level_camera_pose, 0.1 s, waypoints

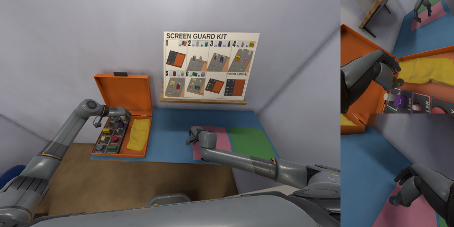R 143 661 347, -3 100 0, -7 -1 100, 46, tips 17 16 123, 26 78 125, 6 78 124, -15 79 121. L -287 584 427, 4 100 9, -85 8 -53, 22, tips 17 -27 124, 25 -66 124, 6 -66 125, -14 -66 121. Base. Head -5 50. Camera 719, 0 77 64, 100 0 0
R536665337497600500493499600046t500500500i500500500m500500500r500500500 L428646357504600509415508447022t500500500i500500500m500500500r500500500 B500500500 E500500

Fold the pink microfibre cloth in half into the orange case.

R541672337497600501505499600045 L428646357504600509416509447022t500501500i500501500 E501500
